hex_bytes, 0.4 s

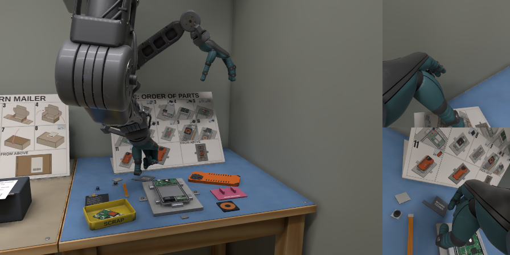R -147 327 893, -1 100 2, 24 -1 97, 19, tips 17 23 107, 17 71 108, 6 43 74, -10 41 66. L 99 39 1106, 0 100 0, -95 0 -30, 96, tips 15 12 123, 21 -106 124, 4 -106 125, -13 -107 122. Base. Camera 368, 0 20 98, 100 -1 0

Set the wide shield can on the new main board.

A3C82A8027F07ECB51D078038107FF800800800800800800800800800800800800800800800000800800800800800800800800800800800800800800800
